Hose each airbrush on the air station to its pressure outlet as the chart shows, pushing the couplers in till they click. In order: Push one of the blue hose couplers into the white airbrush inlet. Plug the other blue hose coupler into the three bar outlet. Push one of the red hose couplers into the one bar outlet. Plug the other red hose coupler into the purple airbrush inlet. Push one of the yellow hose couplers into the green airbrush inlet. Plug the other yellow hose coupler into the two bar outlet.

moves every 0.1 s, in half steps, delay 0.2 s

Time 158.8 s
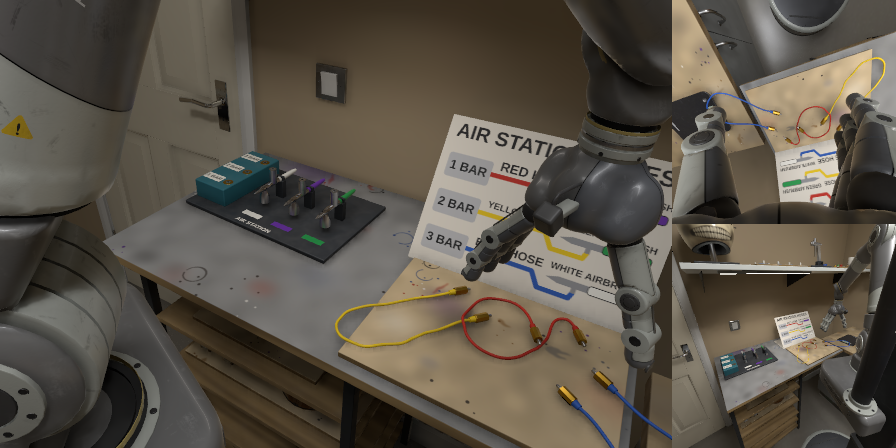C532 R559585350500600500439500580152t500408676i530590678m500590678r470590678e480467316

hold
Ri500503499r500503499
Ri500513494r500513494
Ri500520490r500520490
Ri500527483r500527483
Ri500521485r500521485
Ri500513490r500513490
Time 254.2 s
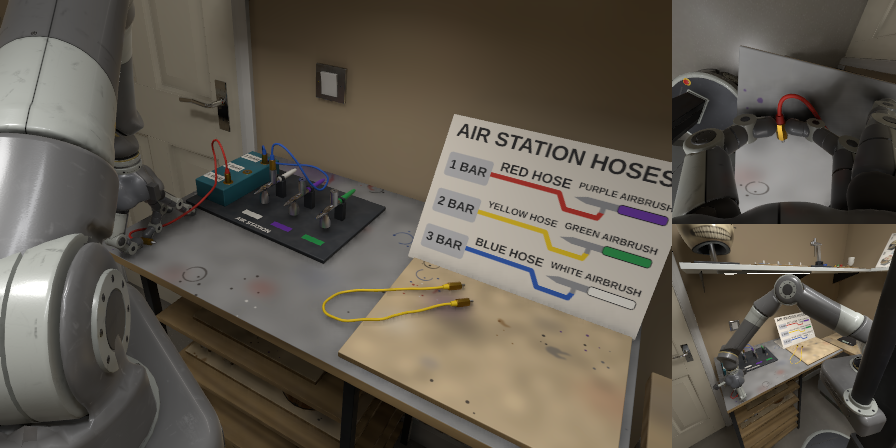C532 R401647457501600503537497593007t500480656i530617664m500511658r470620661e432510391

R500496496i500494504r500493505
R500484496t500517491m500474483
R500476496i500492505m500473482r500497502
R500472500t500517490i500493504
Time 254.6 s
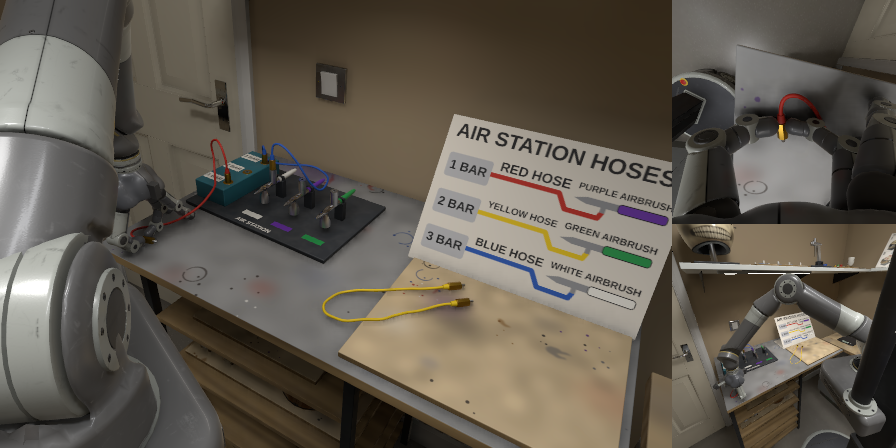C532 R401646458502600504537496593007t500482657i530611668m500511659r470610669e431508391

R500476500i500494504r500501499
R500486500i500495503
R500494500498500500500
Ri500499500
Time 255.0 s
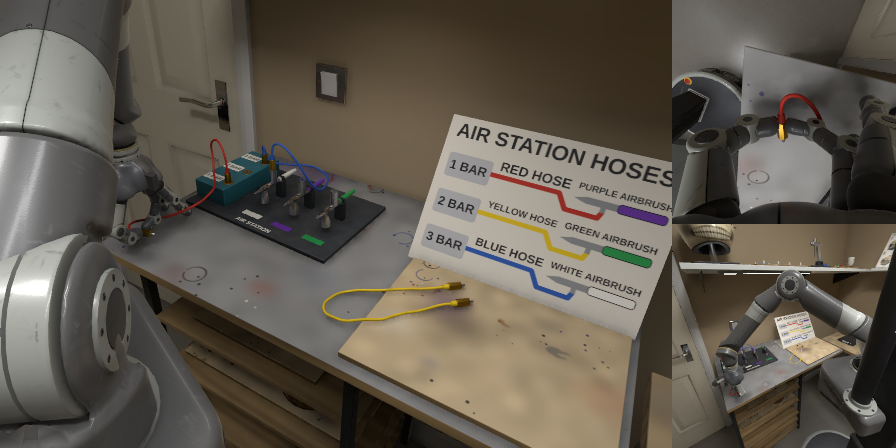C532 R401641457501600503537497593006t500482657i530604673m500511659r470605672e432505389

Ri500499500
R502498498
R502486498502502502500i500497501
R502472500505502506500i500496502
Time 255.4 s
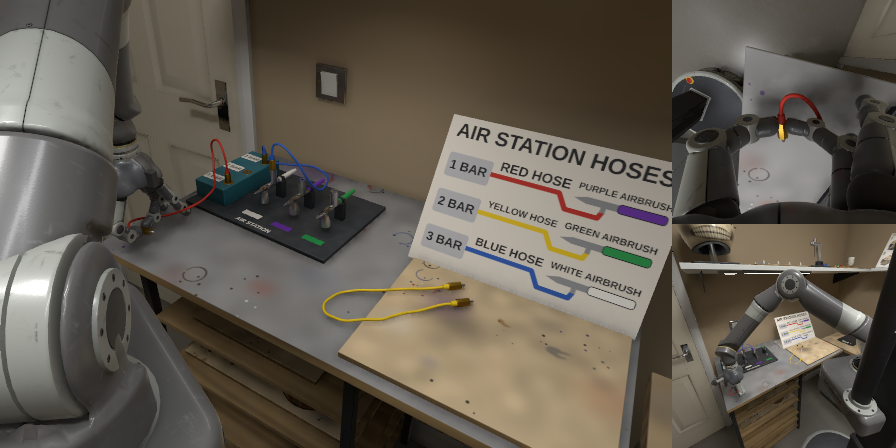C532 R401641457501600502537497593006t500482657i530600674m500511659r470603673e432506389

R508450501507504511500
R518434501509508517500i500496501
R538426505508510523500
R555428509504512528500
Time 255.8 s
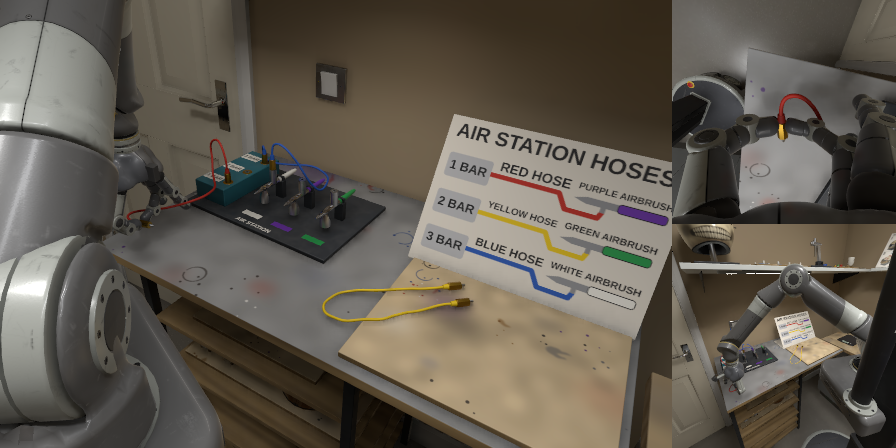C532 R402632458496600507540495592006t500482657i530597676m500511659r470603673e439497384

R569430512501514534500e601470466
R579434515501514536500e589476463
R581436515501512536500e581484467
R581436517501512538500e587494469
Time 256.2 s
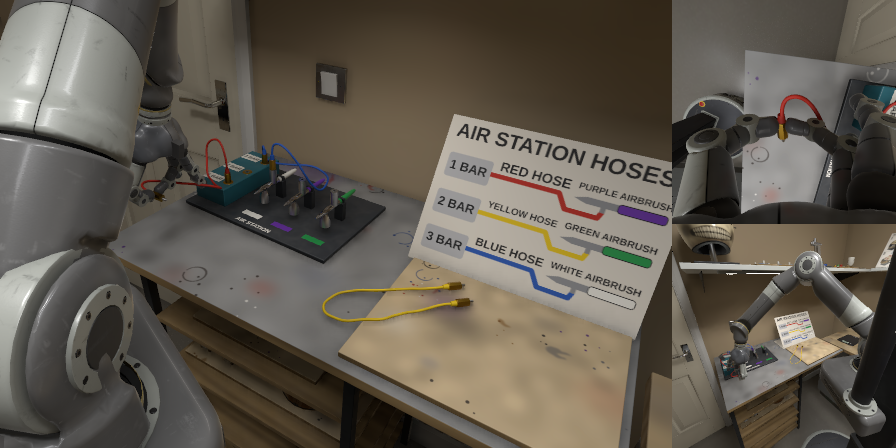C532 R414617460475596512549502587006t500482657i530594676m500511659r470603674e458489376

R587444519503512536500
R591454520507512535500
R595470520513512531500
R601484522518512528500
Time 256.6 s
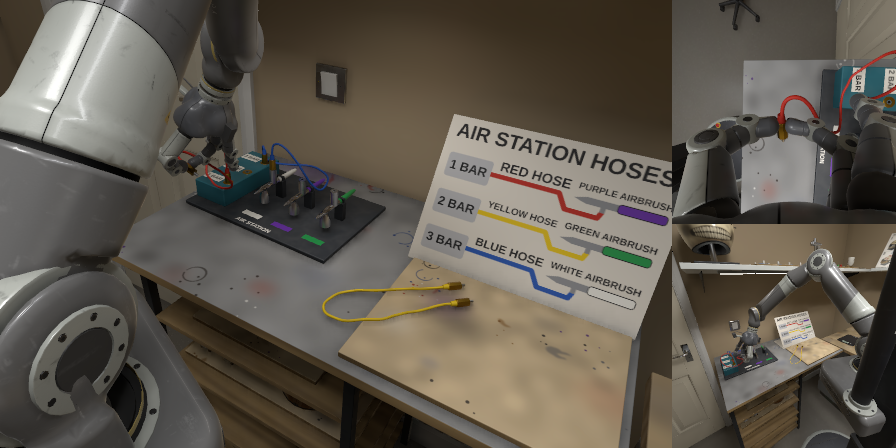C532 R432604464453586518555513583006t500482657i530594676m500511659r470603674e477489369

R602494528522512526500
R601498536526512524500
R594496548526514522500
R588494555528516520500
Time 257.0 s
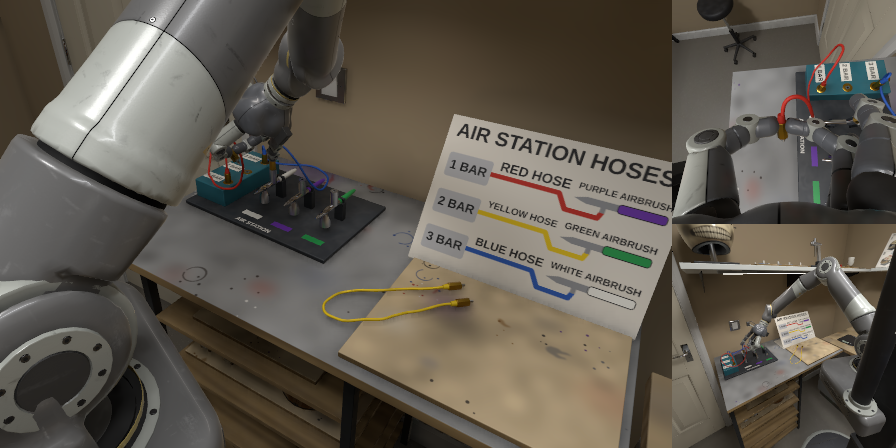C532 R453600470440572534560512579006t500482657i530594676m500511659r470603674e498497363

R579496563528518520500
R573500564526520520500
R558512553526518522500
R541526538524514526500
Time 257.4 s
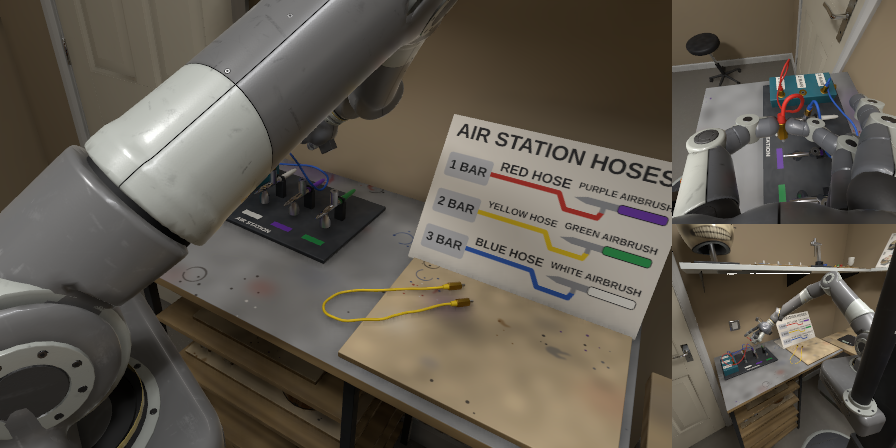C532 R472598483435553554567506574006t500482657i530594676m500511659r470603674e514513360

R526542520520510530500
R513550507516508529500
R502542500512506523500
R500528498507504515500
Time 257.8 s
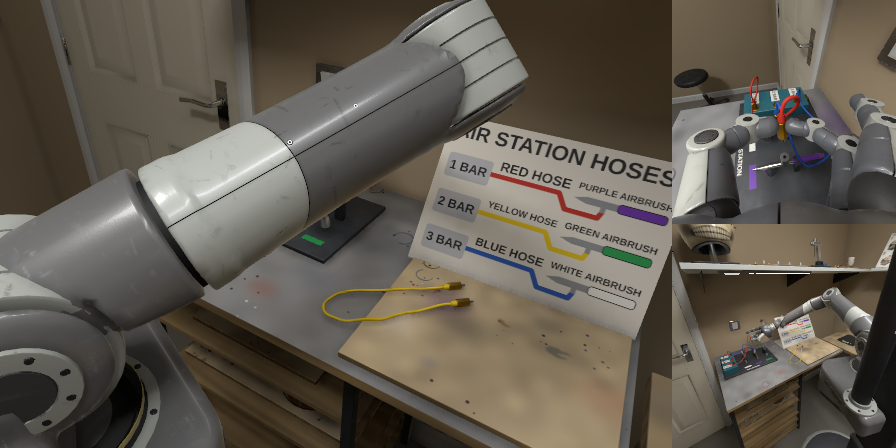C532 R480604490432531567572509569006t500482657i530594676m500511659r470603674e526537357

R498514500503502508500
hold
R500500500
hold
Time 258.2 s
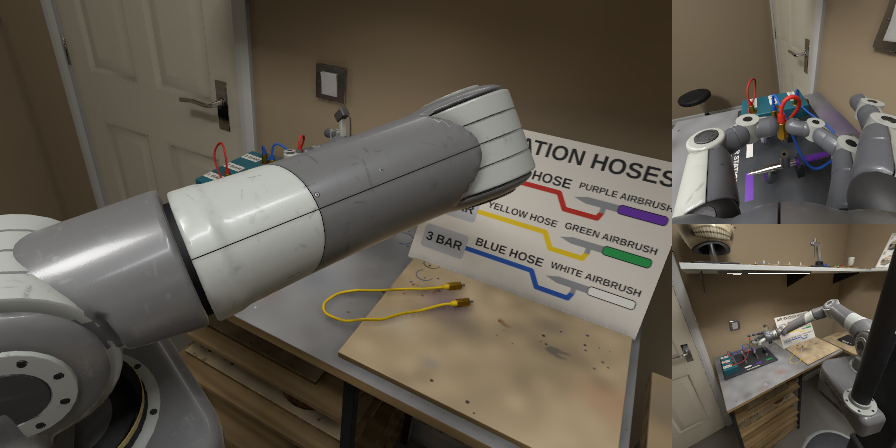C532 R480609490431521570572513568006t500482657i530594676m500511659r470603674e528546356

hold
hold
R500508500
R500516498500500498500
R500524498
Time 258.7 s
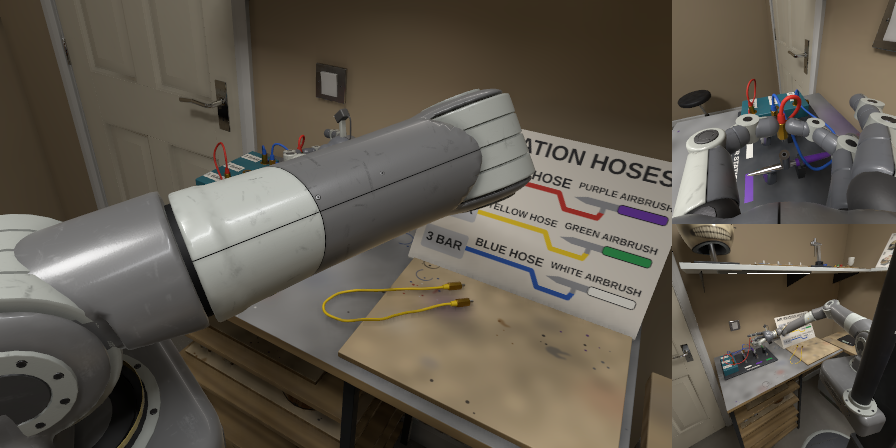C532 R480609490431521570573513568006t500482657i530594676m500511659r470603674e528546356

R498526498
R498524498
R500518498500500498500
R502514498
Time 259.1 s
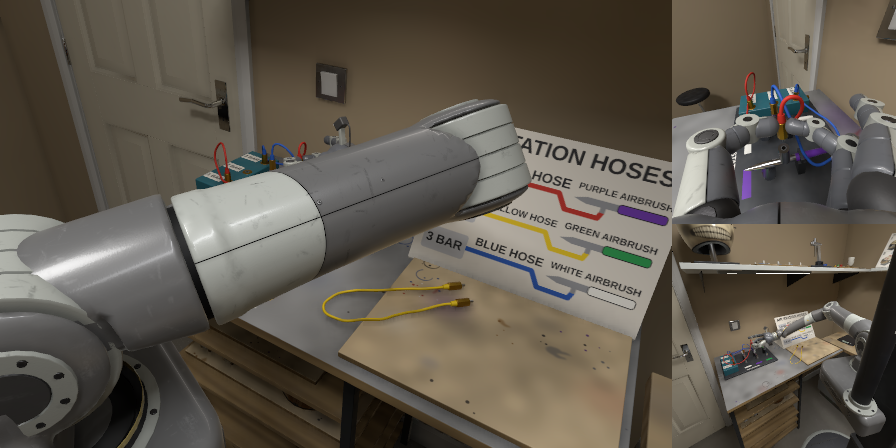C532 R480615490432522570573512568006t500482657i530594676m500511659r470603674e529550357

R502512496
R504510496
R506506495
R504502494
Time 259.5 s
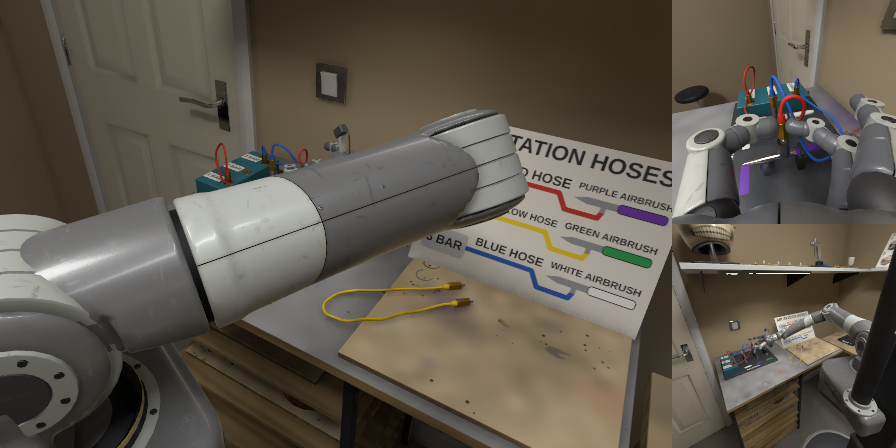C532 R480618489432522570573511568006t500482657i530594676m500511659r470603674e529551357

R504502494
hold
Rt500516491m500472480
hold
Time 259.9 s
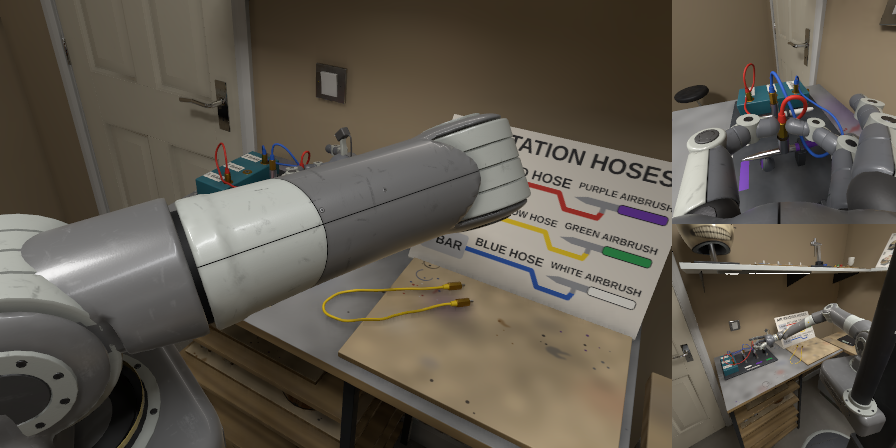C532 R481618488432522570573511568006t500483657i530594676m500512660r470603674e529551356

hold
R500506498
R500510498
R500514500
R500518500
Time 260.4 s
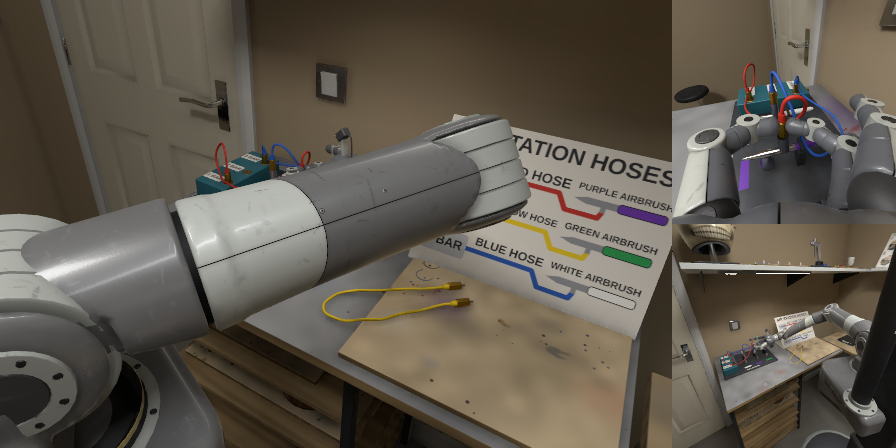C532 R481619488432522570573511568006t500483657i530594676m500512660r470603674e529552356

R500522500
R500524500
R500528500
R500532500
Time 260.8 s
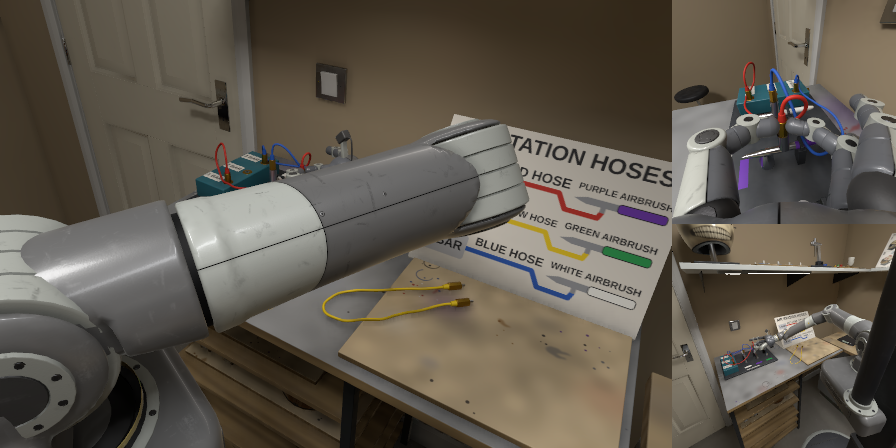C532 R481619488432521570573511568006t500483657i530594676m500512660r470603674e529553356

hold
hold
hold
R500520500
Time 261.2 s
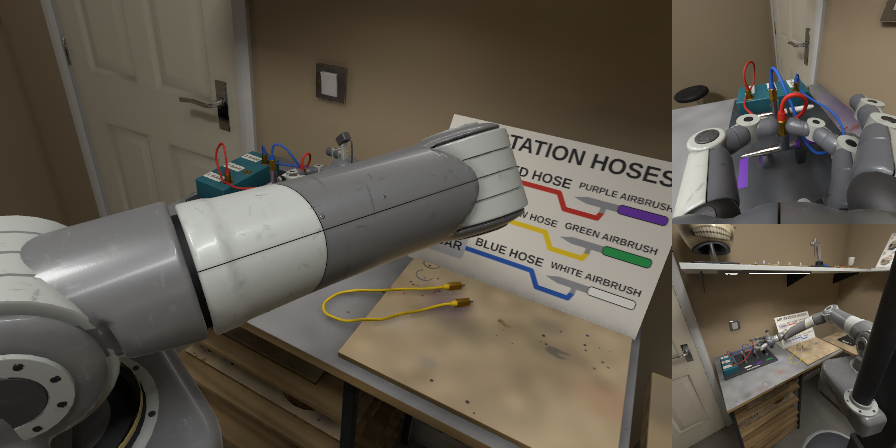C532 R481620488432521570573511568006t500483657i530594676m500512660r470603674e529554356

R500512500
R500504502
R498498502
R498496502
hold
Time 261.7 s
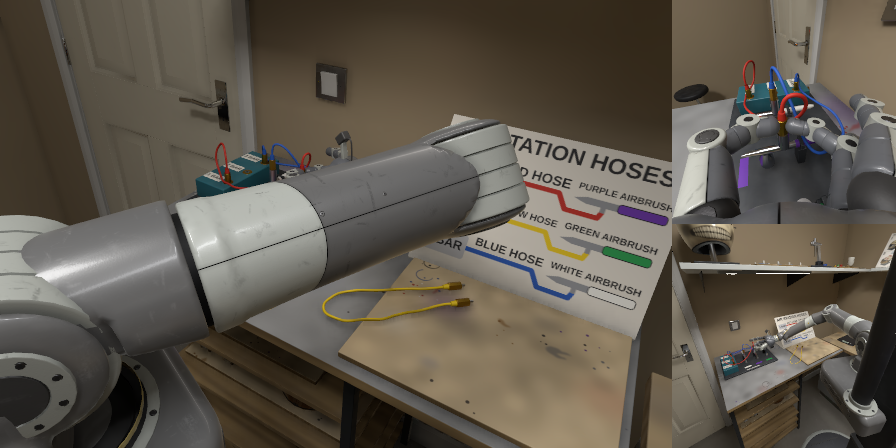C532 R481620488432522570573511568006t500483657i530594676m500512660r470603674e529552356

hold
Rt500509496m500484491r500503498
Rt500500499m500499500r500501500
Rt500498500m500501500
R498498502t500497500m500503500
Rt500497500m500504500r500500501
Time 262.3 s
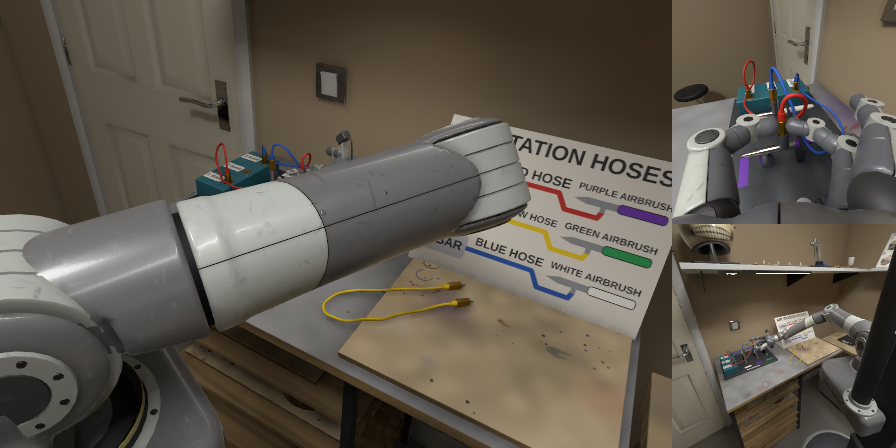C532 R482620488432522570573511568008t500481657i530594676m500513661r470602674e529552356

Rt500492501i500509496m500510499r500506496
Rt500489502i500519490m500511499r500512492
Rt500493501i500517490m500507500r500516488
Rt500499500i500516489r500513490
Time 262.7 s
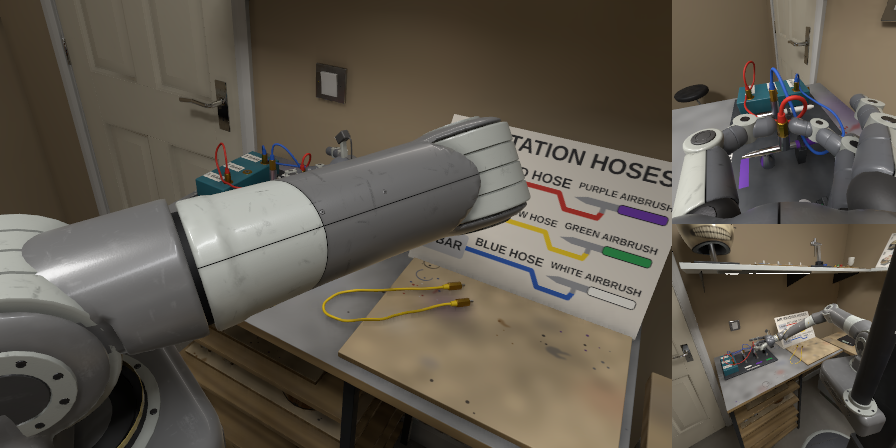C532 R481620488432522570573511568020t500476657i530599674m500520660r470605672e529552356

Rt500502500i500512491r500506495
R502498498498500500500i500511492r500505496
R506494495494502500500i500506496
R511484489488504499500i500503497
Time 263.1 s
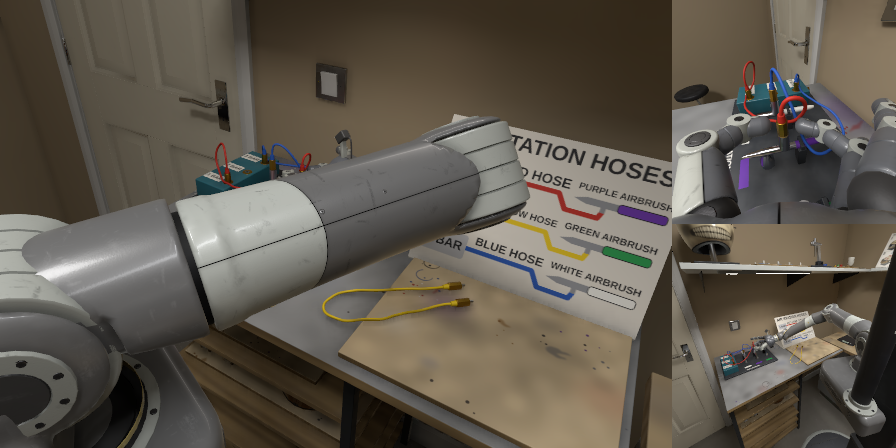C532 R481620488432522570573512568029t500473658i530619661m500524660r470615665e529552356

R518474481480508498500i500501499r500505496
R522466478476510498500r500505496
R524466474474512496500r500505495
R526468474472516494500i500505496
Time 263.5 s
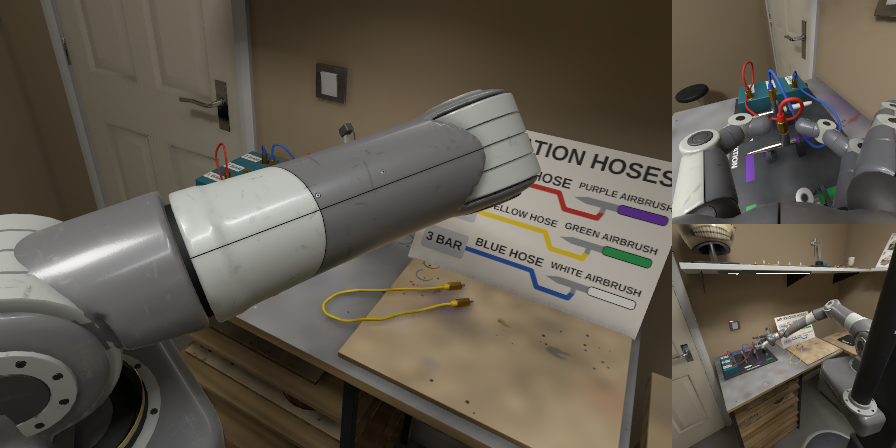C532 R485616485435531570576519562028t500473658i530622660m500524660r470620661e529538354

R524472472473520492500r500504496
R522476472473522490500i500502498
R522480474473524490500r500505496
R522480476473524488500r500505496
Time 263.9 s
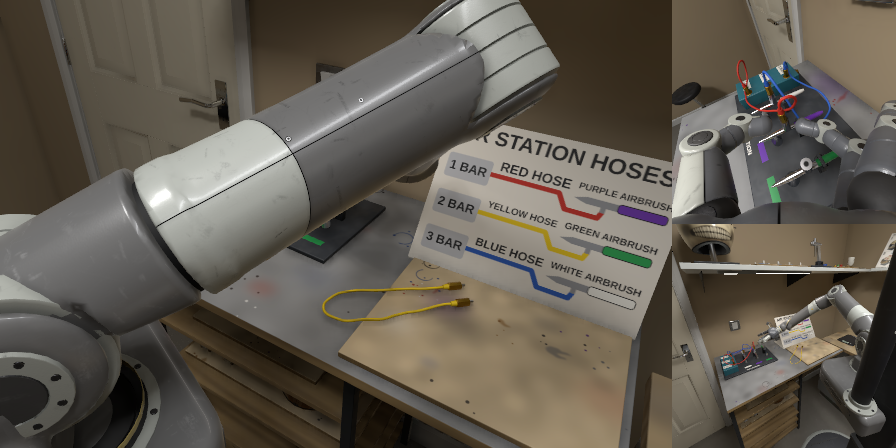C532 R490610479447548570585526547028t500473658i530625657m500524660r470621661e522516350

R520480474473524488500r500503497
R520480474473524488500
R522480474473524488500r500502498
R522480476473526488500
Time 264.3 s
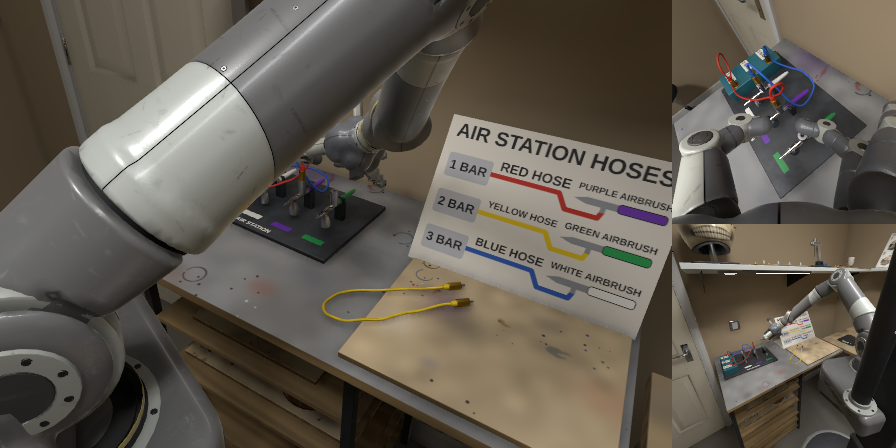C532 R496606473464565567593527524028t500473658i530624657m500524660r470623658e507496351

R522480476473526488500
R522482476475526488500
R524486478477526490500
R526490480479530492500
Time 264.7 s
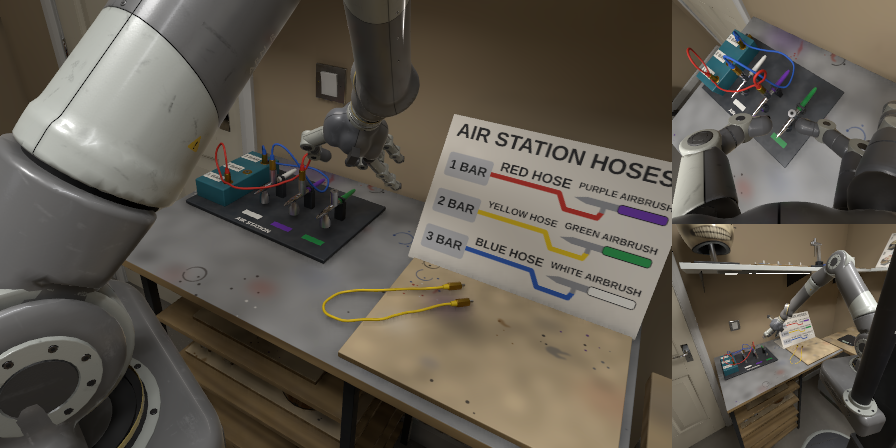C532 R502602467483579558598521500028t500473658i530624657m500524660r470623658e486483355

R528496482483532493500
R527500484485534493500
R529502484485534493500
R529500484485534493500
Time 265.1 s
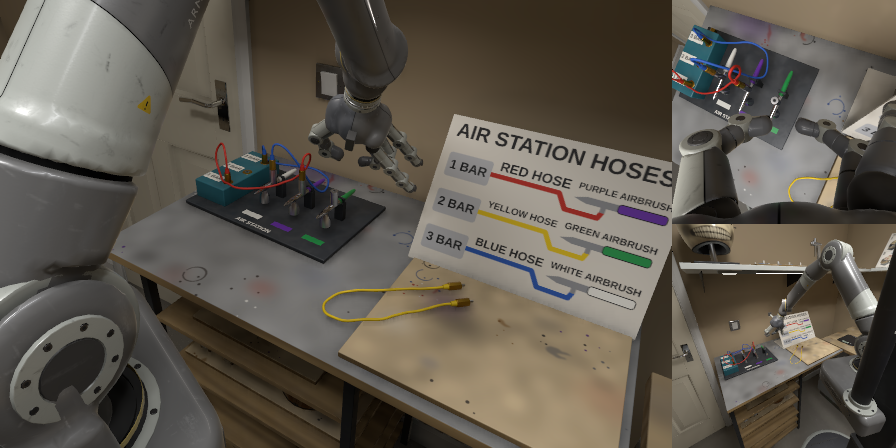C532 R508600462499587549595515474028t500473658i530624657m500524660r470623658e471479359

R529502484486536495500
R523502490490528495500
R510502495
R502502498496502498500
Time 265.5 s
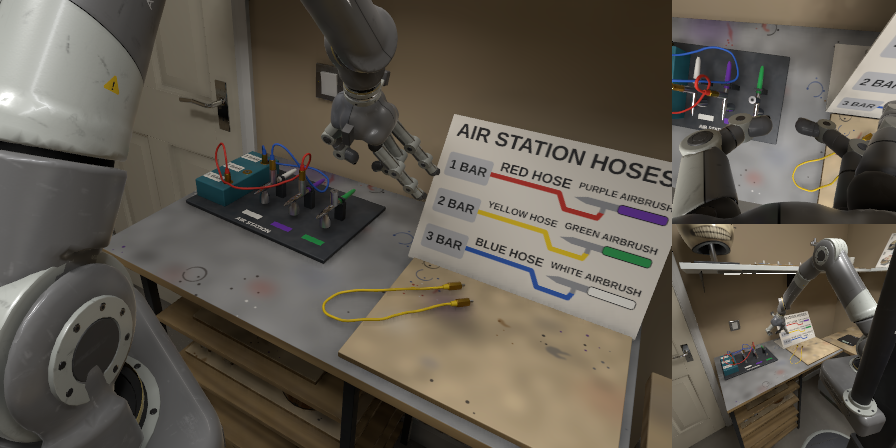C532 R515600458514591539585509449028t500473658i530624657m500524660r470623658e461480364

hold
hold
R513502493494516498500
R527502486490530495500
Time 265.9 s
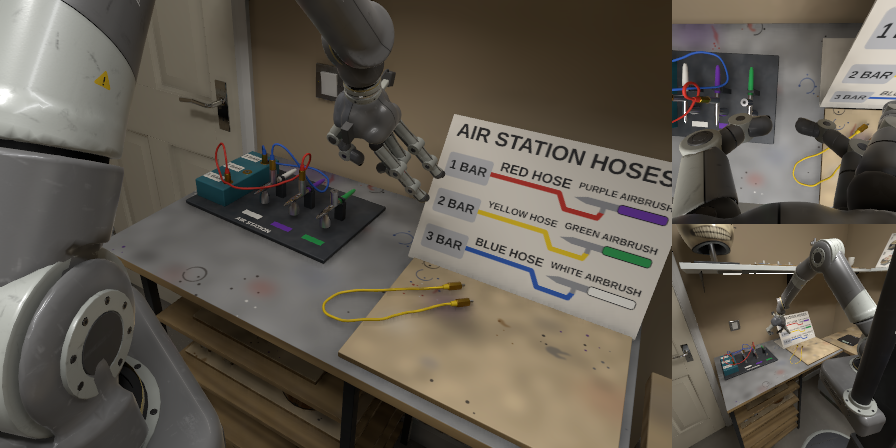C532 R516600458516592537584507446028t500473658i530624657m500524660r470623658e459480365

R527500486488534495500
R530502482486536495500
R530506476491536491500
R529514470493534487500
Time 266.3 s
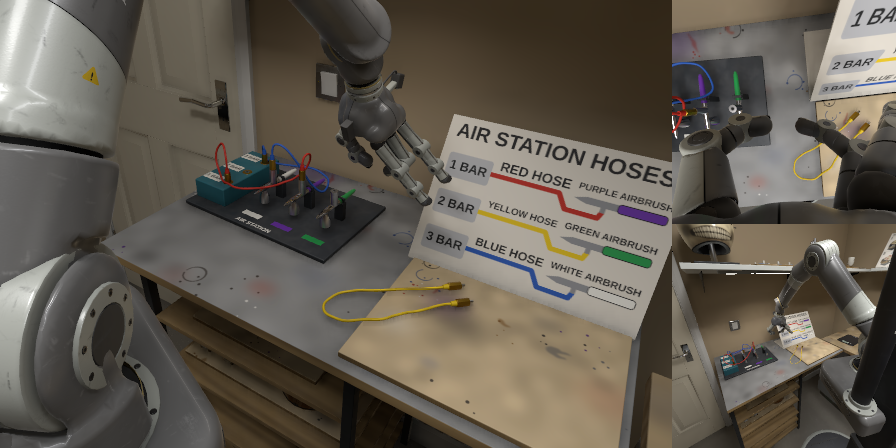C532 R521600455525593526571501429028t500473658i530624657m500524660r470623658e451485372

R527522464497532482500
R528528458500528476500
R528532452500528474500
R526534450502528474500
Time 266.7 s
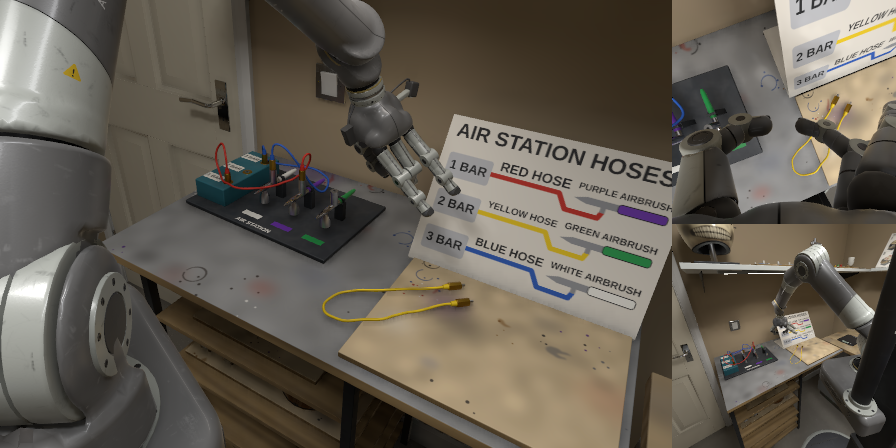C532 R528604448539591515550492414028t500473658i530624657m500524660r470623658e441490378

R526536452502528472500
R526536452502528472500
R526536452502528472500
R526536452502528472500
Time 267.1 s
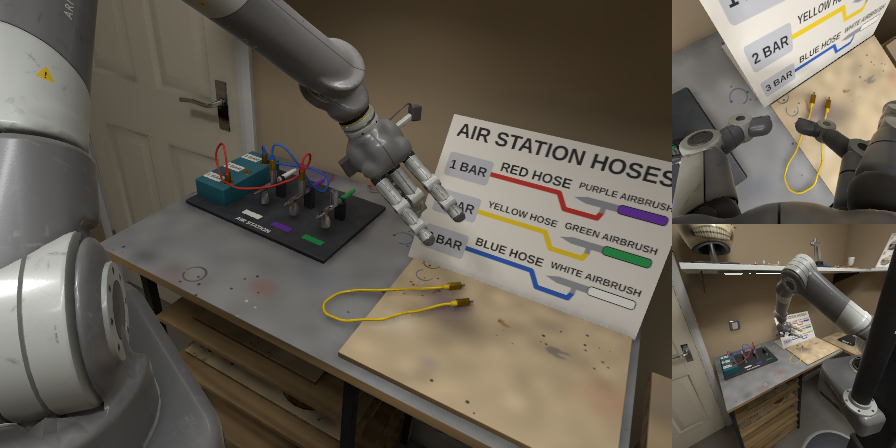C532 R534611437558581506529486405028t500473658i530624657m500524660r470623658e425503386

R524538454504528474500
R524540458502524476500
R519544465502518480500
R512546477501514486500
